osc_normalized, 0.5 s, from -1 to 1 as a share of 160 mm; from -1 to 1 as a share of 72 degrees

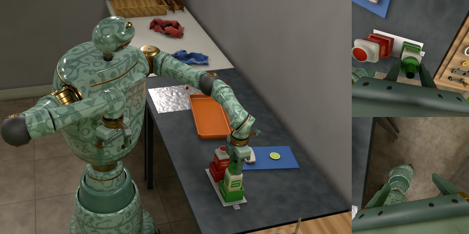R 334 -239 1126, 0 0 -100, 0 -100 0, 110. L 624 99 995, 1 0 -100, 83 -56 1, 46. Base. Camera 1154 -1000 2053, -49 66 -57, 79 62 4

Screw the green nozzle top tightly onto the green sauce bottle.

[0.000, 0.000, 0.000, 0.000, 0.000, 0.000, -1.00, 0.001, -0.001, -0.001, -0.001, -0.001, -0.608, 0.27, 0.000, 0.000, 0.000]
